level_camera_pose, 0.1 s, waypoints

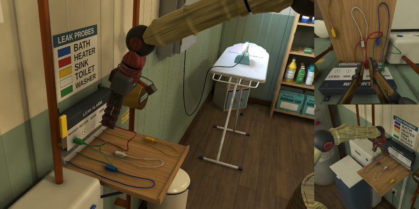R -112 446 803, -30 95 11, -34 0 -94, 14. Camera 589, 3 43 90, 100 -7 0
R472611451470595511466500406014

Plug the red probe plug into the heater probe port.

R467614449469594511467500405000
